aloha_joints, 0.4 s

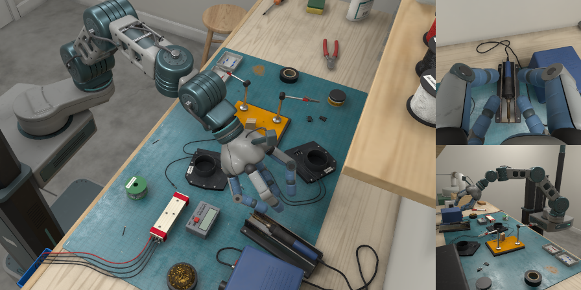R joints 33 78 35 65 -8 32 133, 2 -720 1064, -16 -73 -67, -60 61 -53, 47, tips 0 -33 158, 33 0 157, 0 33 158, -33 0 157. Torso joints 546. Camera -452 -785 1747, 59 26 -76, 44 -90 3
[0.569, 1.364, 0.610, 1.136, -0.133, 0.554, 2.320, 0.29, 0.000, -0.033, 0.158, 0.033, 0.000, 0.157, 0.000, 0.033, 0.158, -0.033, 0.000, 0.157, 0.546]

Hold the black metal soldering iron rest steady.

done
